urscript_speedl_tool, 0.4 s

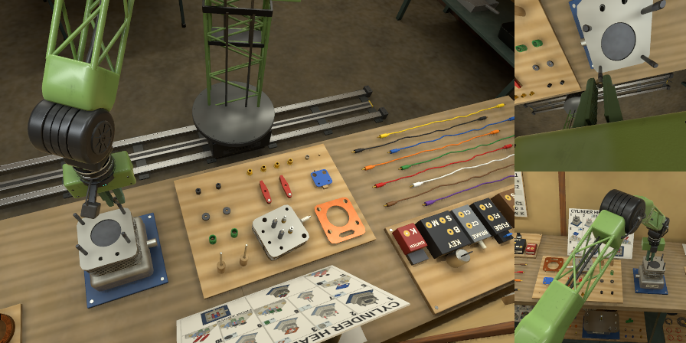R -244 654 315, 0 100 0, -94 0 -34, 11. Base. Camera 864, 8 85 53, 100 -9 0

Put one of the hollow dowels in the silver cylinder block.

speedl(in_tool([0.000, 0.000, 0.023, 0.00, 0.00, 0.00]), a=5)
rq_move(255)
set_base([0.000, 0.000, 0.000])
